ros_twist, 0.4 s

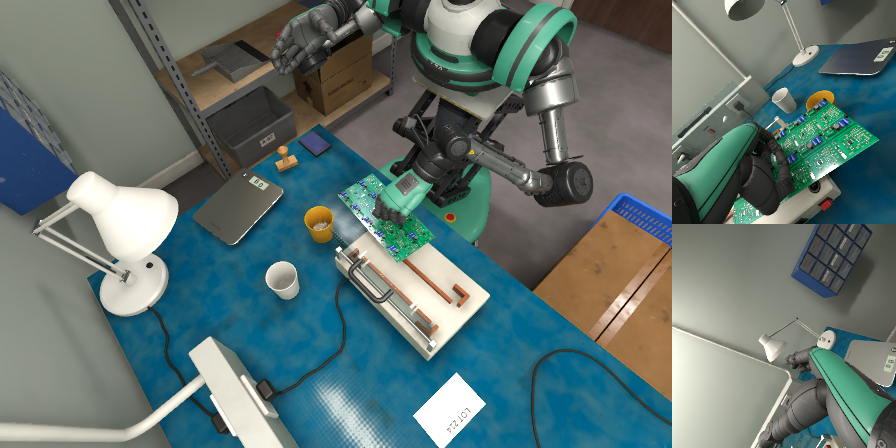R 537 -50 427, 63 77 9, 77 -60 -21, 96, tips 15 -12 123, 21 106 124, 4 106 125, -13 107 122, -28 104 102. L 550 199 125, 7 -5 -100, -98 18 -8, 0, tips 17 -38 106, 19 -54 107, 7 -45 63, -10 -43 56, -22 -41 51. Camera 903 485 831, -30 -43 -85, -73 68 -9

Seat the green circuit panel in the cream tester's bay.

right_twist: {linear: {x: 0.000, y: 0.000, z: 0.000}, angular: {x: 0.00, y: 0.00, z: 0.00}}
right_gripper: {position: 0.096}
right_thumb: {thumb_x: 0.000, thumb_y: 0.000, thumb_z: 0.000}
right_index: {index_x: 0.000, index_y: 0.000, index_z: 0.000}
right_middle: {middle_x: 0.000, middle_y: 0.000, middle_z: 0.000}
right_ring: {ring_x: 0.000, ring_y: 0.000, ring_z: 0.000}
right_little: {little_x: 0.000, little_y: 0.000, little_z: 0.000}
left_twist: {linear: {x: 0.068, y: 0.171, z: -0.012}, angular: {x: -0.01, y: 0.00, z: 0.22}}
left_gripper: {position: 0.000}
left_thumb: {thumb_x: 0.000, thumb_y: 0.000, thumb_z: 0.000}
left_index: {index_x: 0.000, index_y: 0.000, index_z: 0.000}
left_middle: {middle_x: 0.000, middle_y: 0.000, middle_z: 0.000}
left_ring: {ring_x: 0.000, ring_y: 0.000, ring_z: 0.000}
left_little: {little_x: 0.000, little_y: 0.000, little_z: 0.000}
